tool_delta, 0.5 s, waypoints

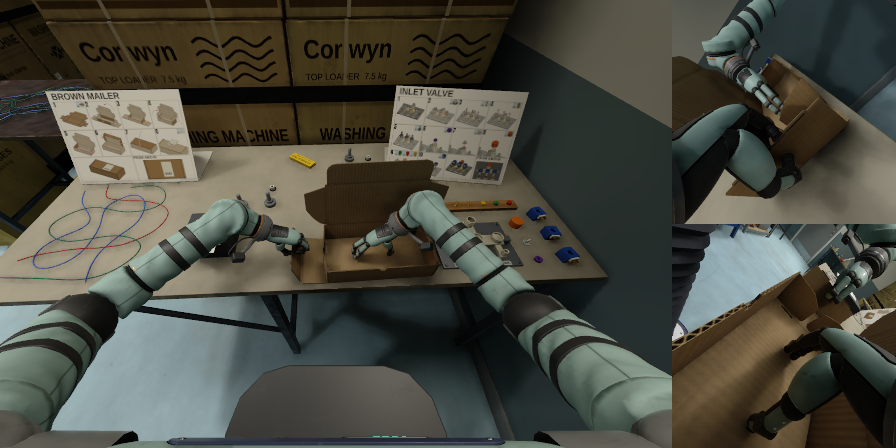R 105 588 374, -3 100 1, -100 -3 -9, 81, tips 13 -7 102, 18 89 104, 3 89 105. L -100 558 356, 20 98 3, -98 20 -9, 0, tips 14 -29 89, 17 -41 86, 5 -39 58. Base. Head 0 49. Camera 1482, 0 77 64, 100 0 0

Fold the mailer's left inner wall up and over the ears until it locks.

R501499512504501500500t500501500i500501500m499501502 L499482484503500500500t502486492i500504499m500499498 B500500500
